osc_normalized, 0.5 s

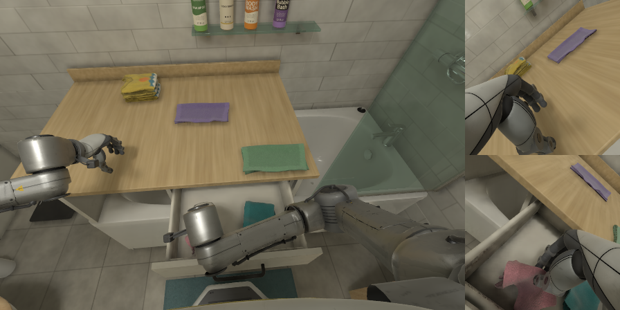R 358 68 831, -22 -2 -98, 97 8 -22, 4, tips 17 42 134, 25 62 135, 7 62 135, -11 57 132. L 574 353 954, 9 -2 -100, -98 17 -9, 55, tips 13 -15 134, 25 -87 135, 6 -87 135, -12 -87 131. Base. Head -5 52. Camera 129 -4 1515, 61 -5 -79, -8 -100 0

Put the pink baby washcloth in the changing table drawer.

[0.139, -0.002, -0.171, -0.007, 0.020, -0.004, 1.00, 0.000, 0.000, 0.000, 0.000, 0.000, 0.000, 0.000, 0.000, 0.000, 0.000, 0.000, 0.000, 0.000, 0.000, 0.000, 0.000, 0.000, 0.000, -0.07, 0.000, 0.000, 0.000, 0.000, 0.000, 0.000, 0.000, 0.000, 0.000, 0.000, 0.000, 0.000, 0.000, 0.000, 0.000, 0.000, 0.000]
